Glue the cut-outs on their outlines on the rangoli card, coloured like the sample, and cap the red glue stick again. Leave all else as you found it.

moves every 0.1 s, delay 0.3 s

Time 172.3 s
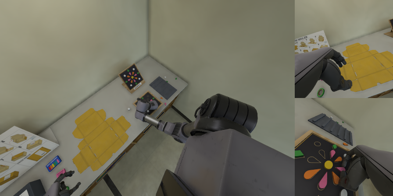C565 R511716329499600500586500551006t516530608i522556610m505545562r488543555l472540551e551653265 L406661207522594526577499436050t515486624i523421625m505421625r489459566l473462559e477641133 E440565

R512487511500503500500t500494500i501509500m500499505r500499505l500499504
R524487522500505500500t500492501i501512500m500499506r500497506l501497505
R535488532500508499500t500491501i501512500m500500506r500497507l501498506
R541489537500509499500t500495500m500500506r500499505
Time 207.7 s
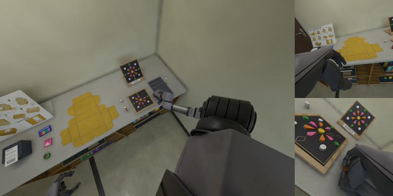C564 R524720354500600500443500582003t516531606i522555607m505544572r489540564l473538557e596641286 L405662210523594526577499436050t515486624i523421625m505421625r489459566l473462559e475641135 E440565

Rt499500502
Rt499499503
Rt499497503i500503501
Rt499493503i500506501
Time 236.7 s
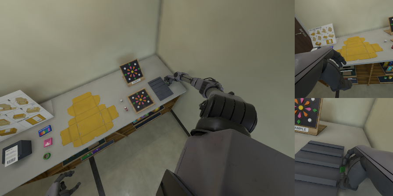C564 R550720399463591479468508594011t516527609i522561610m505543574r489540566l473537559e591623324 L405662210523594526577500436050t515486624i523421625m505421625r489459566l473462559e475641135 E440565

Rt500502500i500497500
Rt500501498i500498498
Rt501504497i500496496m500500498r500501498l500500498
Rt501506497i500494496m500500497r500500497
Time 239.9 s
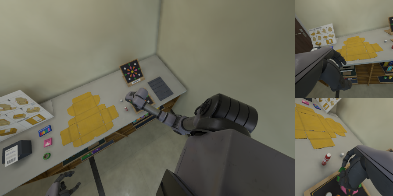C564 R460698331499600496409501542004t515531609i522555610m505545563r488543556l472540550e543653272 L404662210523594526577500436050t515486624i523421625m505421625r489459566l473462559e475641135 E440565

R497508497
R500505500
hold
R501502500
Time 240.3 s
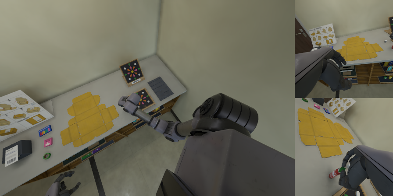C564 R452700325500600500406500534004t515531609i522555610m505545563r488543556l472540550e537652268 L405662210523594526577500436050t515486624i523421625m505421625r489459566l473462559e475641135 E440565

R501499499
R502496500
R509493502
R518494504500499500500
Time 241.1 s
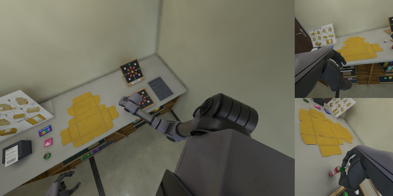C564 R457698326500600500406500533004t515531609i522555610m505545563r488543556l472540550e545653269 L404662210523594526577500436050t515486624i523421625m505421625r489459566l473462559e475641135 E440565

R552522511500497500500
R547522511
R535519508500499500500
R522513505500499500500
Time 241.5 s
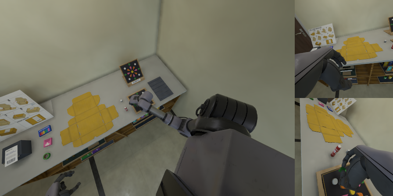C564 R479705331500600500404500529004t515531609i522555610m505545563r488543556l472540550e569652277 L405662210523594526577499436050t515486624i523421625m505421625r489459566l473462559e475641135 E440565

R510507502
R503503501
hold
hold
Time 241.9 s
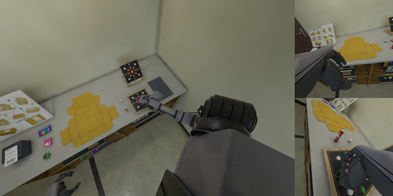C564 R492712334500600500404500528004t515531609i522555610m505545563r488543556l472540550e579649281 L404662210523594526577499436050t515486624i523421625m505421625r489459566l473462559e475641135 E440565

hold
R500504500500498500500
R500508500500496500500
R500509500
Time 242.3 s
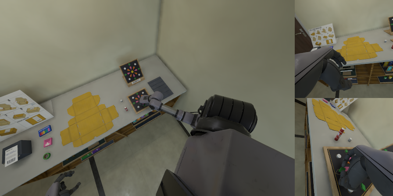C564 R493713334500600500404500528004t515531609i522555610m505545563r488543556l472540550e579649281 L404662210523594526577500436050t515486624i523421625m505421625r489459566l473462559e475641135 E440565

R500508500
R500507500
R500506500
hold
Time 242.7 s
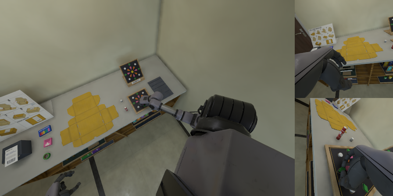C564 R493716334500600500403500524004t515531609i522555610m505545563r488543556l472540550e578649281 L404662210523594526577500436050t515486624i523421625m505421625r489459566l473462559e475641135 E440565

hold
Rt501505498i500495497
Rt500502499i500498499
R501501499t500499500i500501500
R501500499
R501498500t500499500i500502500
R499495500t500498500
R493491502500499500500t500497500i500505500m500499503r500499503l500499502
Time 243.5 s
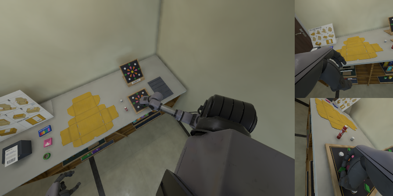C564 R493717334500600500403500524005t515531608i522555609m505545563r488543556l472540550e578650281 L404662210523594526577500436050t515486624i523421625m505421625r489459566l473462559e475641135 E440565

R485487503t500494500i501509500m500499507r500499505l501498505
R469483507500499500500t500492500i501512500m500498507r500499505l501498507
R455483510500498500500t500490501i501512500m500499507r500499506
R445484513500498500500t500490502i501511500m500500505r500499505l500500504
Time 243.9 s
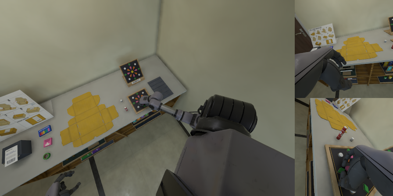C564 R491714334500600500403500524008t515528608i522559609m505544564r488542557l472539551e576650282 L405662210523594526577499436050t515486624i523421625m505421625r489459566l473462559e475641135 E440565

R442486514500498500500t501494500r500499504
R442489513500498500500
R441492513500498500500t500501499m500500501r500500501l500500501
R444496513500498500500r500500501
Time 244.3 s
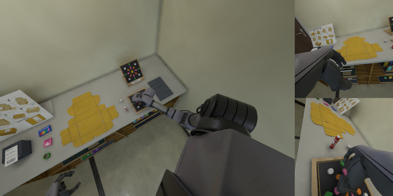C564 R472708339500600500402500521027t515517609i523574609m505543573r489540564l473538558e555652285 L404662210522594526577500436050t515486624i523421625m505421625r489459566l473462559e475641135 E440565

R449498512500498500500
R462499508
R475499505501499500500
R489501502
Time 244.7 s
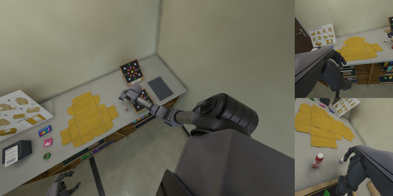C564 R447705345500600499402500518028t515517608i524576609m505543574r489540566l473538559e529647291 L404662210522594526577500436050t515486624i523421625m505421625r489459566l473462559e475641135 E440565

R496501501
hold
hold
hold
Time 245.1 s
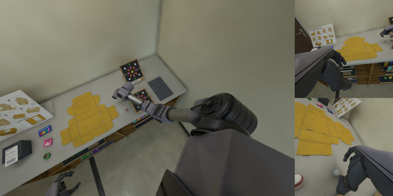C564 R438705346501600500401501517028t515517608i524576609m505543574r489540566l473538560e522644293 L404662210523594526577500436050t515486624i523421625m505421625r489459566l473462559e475641135 E440565

Rt500500501i500501502m500500501
Rt500496508i500507510m500501512
Rt500486514i501518515m500511532
Rt500476514i502524513m500540547
Rt500476507i502519506m500559538
Rm500548519
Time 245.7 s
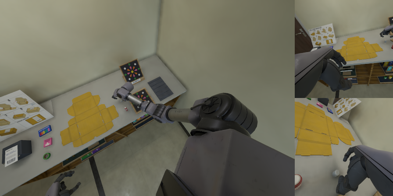C564 R438705347500600500401500517032t515515613i524581616m505543581r489540566l473538560e522644293 L404662210523594526577500436050t515486624i523421625m505421625r489459566l473462559e475641135 E440565

Ri500504499m500529503
Rm500510499
hold
Rt500503501i499493501m500496499
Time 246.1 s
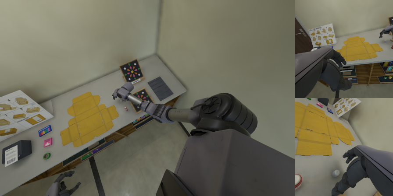C564 R438705347500600500401500517096t515489623i526603625m505599626r489540566l473538560e522644293 L404662210523594526577500436050t515486624i523421625m505421625r489459566l473462559e475641135 E440565

Rt500506501i499489501m500492500
R500501500t500509501i499489500m500490500
Rt500511500i499491499m500489500
R500501500t500511500i499491500m500489500
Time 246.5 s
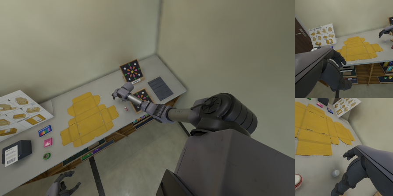C564 R438705347500600500401500517094t515491624i525598626m505601625r489540566l473538560e522644293 L404662210523594526577500436050t515486624i523421625m505421625r489459566l473462559e475641135 E440565

R500501500t500511500i499490500m500489500
R500502499t500511500i499490500m500489500
Rt500511500i500495500m500490500
R500502499t500504500i499495500m500495500
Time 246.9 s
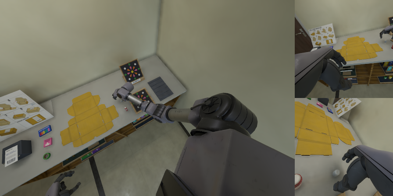C564 R438706347500600500401500517068t515504624i524586625m505588625r489540566l473538560e522644293 L404662210523594526577500436050t515486624i523421625m505421625r489459566l473462559e475641135 E440565

Rt500503500m500496500
R499502500t500499500i500499500m500499500
Rt500505500i500498500m500497500r500500499l500500499
R500501500t500501500i500499500m500499500r500499500l500499500
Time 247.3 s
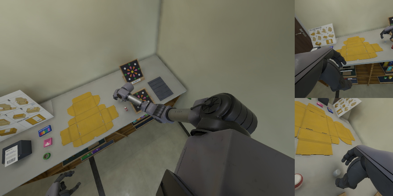C564 R438706346500600500401500517051t515513624i523579625m505579625r489540566l473538560e522644293 L404662210523594526577500436050t515486624i523421625m505421625r489459566l473462559e475641135 E440565

R500501500r500500501
Rt500501500r500500501l500500501
R500501500
R500501500500500501500
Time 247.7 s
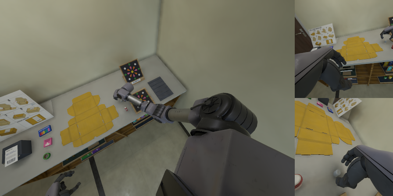C564 R438707346500600500401500517047t515515624i523578625m505577625r489540566l473537559e522644293 L405662210523594526577500436050t515486624i523421625m505421625r489459566l473462559e475641135 E440565

hold
R500501500
hold
hold
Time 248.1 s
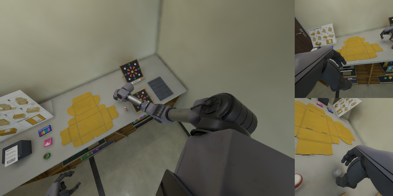C564 R438707346500600500401500517046t515516624i523578625m505577625r489540566l473538560e522644293 L405662210523594526577499436050t515486624i523421625m505421625r489459566l473462559e475641135 E440565

hold
R500505500t500503500i500497500m500496500
R499510500t500505500i500495500m500495500
R499512500m500495500
R499512500t500504500i500495500m500495500
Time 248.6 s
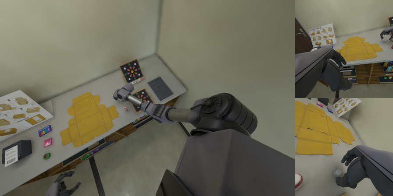C564 R438708346500600500401500517046t515516624i523577625m505577625r489540566l473538560e522644293 L404662210523594526577500436050t515486624i523421625m505421625r489459566l473462559e475641135 E440565

R500510500t500504500i500496500m500495500
R500508500t500504500i500495500m500495500
R500506500t500504500i500495500m500495500
R500504500t500505500i500496500m500495500
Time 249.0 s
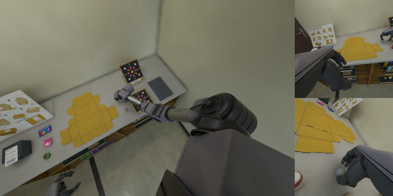C564 R437713346500600500401500517035t515521624i523572625m505570625r489540566l473538560e520643293 L404662210523594526577500436050t515486624i523421625m505421625r489459566l473462559e475641135 E440565

Rt500505500i500495500m500495500
Rt500505500i500495500m500495500
R500500500t500505500i500495500m500495500
Rt500505500i500495500m500495500
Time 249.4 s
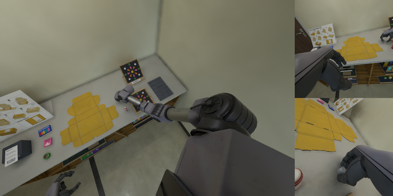C564 R437715346500600500401500517024t515526625i522566625m505564625r489540566l473538560e520643294 L404662210523594526577500436050t515486624i523421625m505421625r489459566l473462559e475641135 E440565

Rt499500500i500495500m500499500
Rt500505498i500498499m500498498r500500499l500500499
Rt501512496i500496498m500495497r500500497l500500498
Rt502519494i500494497m500492496l500500497
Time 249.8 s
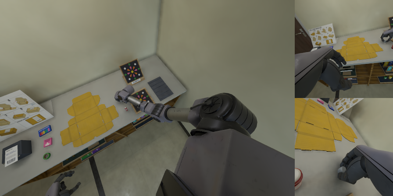C564 R437715346500600500401500517016t515530625i522561626m505560626r489540566l473538560e520643294 L404662210523594526577500436050t515486624i523421625m505421625r489459566l473462559e475641135 E440565

Ri499493498r500500497
Rm500491497r500500497l500500498
R500499500i499492497r500500497l500500498
R500492500r500500497l500500498
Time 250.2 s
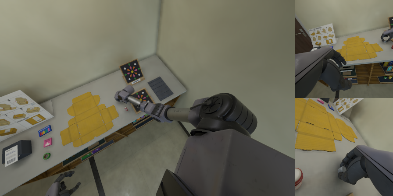C564 R437715346500600500401500517013t515532624i522561625m505560625r489540564l473538558e520643294 L404662210523594526577500436050t515486624i523421625m505421625r489459566l473462559e475641135 E440565

R501484499499501500500r500500497l500500498
R507475493495501500500
R514470485489500501500m500492496r500501497l500501498
R520467477484499503500
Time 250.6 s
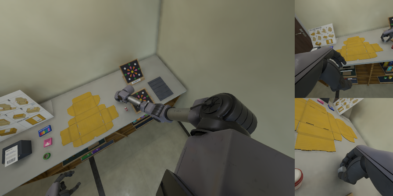C564 R437713346500600500401500517013t515532624i522560625m505559626r489540560l473538555e521644293 L404662210523594526577500436050t515486624i523421625m505421625r489459566l473462559e475641135 E440565

R524468473481499504500
R525472473480500503500r500501499l500501498
R522478475481500503500
R516486480486500502500
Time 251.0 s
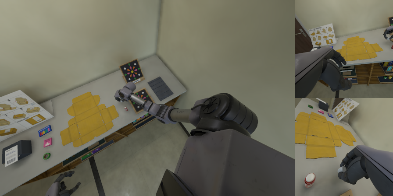C564 R443700338497599484402500517013t515532624i522560625m505559625r488541557l473539553e533648293 L404662210523594526577499436050t515486624i523421625m505421625r489459566l473462559e475641135 E440565

R511493486490500501500r500501499l500501499
R506497492494500501500
R502499498
hold
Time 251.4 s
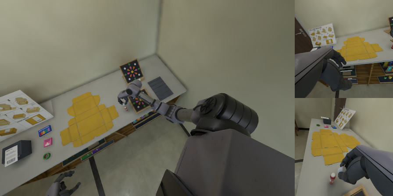C564 R452692328493592462402500518013t515532624i522560625m505559625r488542556l472539551e543650294 L405662210523594526577499436050t515486624i523421625m505421625r489459566l473462559e475641135 E440565

R500500500499499500500
R500500500
hold
hold
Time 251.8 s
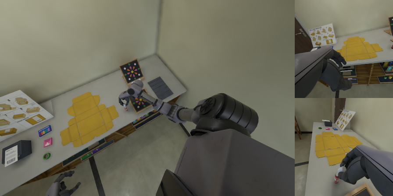C564 R453691327493591459402500518013t515532624i522560625m505559625r488543555l472540551e544649294 L404662210523594526577500436050t515486624i523421625m505421625r489459566l473462559e475641135 E440565

hold
R501505500
R501510499
R501511499500501500500
R500509499
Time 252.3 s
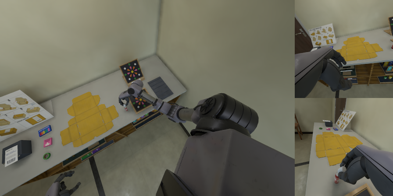C564 R453691327493591458401500517013t515532624i522560625m505559625r488543555l472540551e544649295 L404662210523594526577500436050t515486624i523421625m505421625r489459566l473462559e475641135 E440565

R500507499
R500504499
R499502499t503517495
R499501498
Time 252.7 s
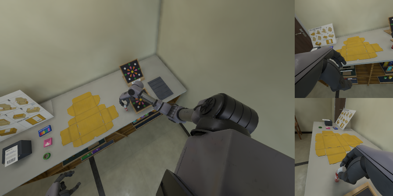C564 R453696326493591458402500518013t515532624i522560625m505559625r488543555l472540551e544650294 L404662210523594526577500436050t515486624i523421625m505421625r489459566l473462559e475641135 E440565

R499500497
R500500497501500500500
R500500496507500499500
R499500495514500498500
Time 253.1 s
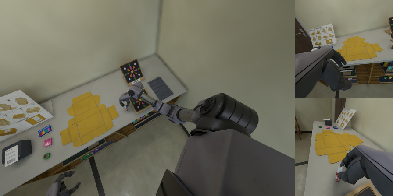C564 R453696326492591458402500518013t516532624i522561625m505559625r488543555l472540551e544650293 L404662210523594526577500436050t515486624i523421625m505421625r489459566l473462559e475641135 E440565

R498500493517500497500
R498500493518500496500
R499500495517500496500
R499501495516500497500
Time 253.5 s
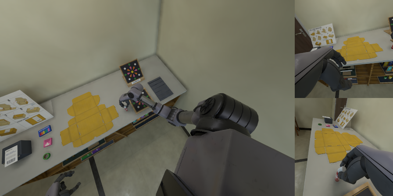C564 R452697324494595471402499518013t516532624i522561625m505559625r488543555l472540551e542652284 L404662210523594526577499436050t515486624i523421625m505421625r489459566l473462559e475641135 E440565

R500501496513500498500
R500501497509499498500
R500502500
R500503502502500500500
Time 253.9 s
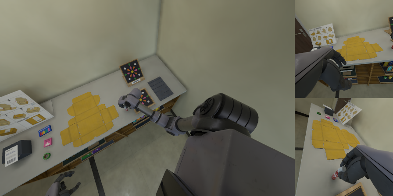C564 R452697323499600494402500518013t516532624i522561625m505559625r488543555l472540551e539652272 L404662210523594526577499436050t515486624i523421625m505421625r489459566l473462559e475641135 E440565

hold
hold
hold
Rt501516495
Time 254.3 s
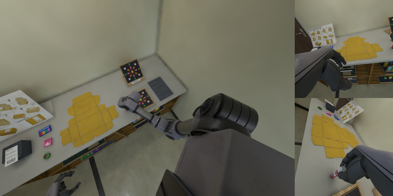C564 R452698323500600500402500517013t516532624i522561625m505559625r488543555l472540551e539652270 L404662210523594526577500436050t515486624i523421625m505421625r489459566l473462559e475641135 E440565

hold
hold
Rt501508498i500496499m500496498
R500499501t501500500i500500501m500499500
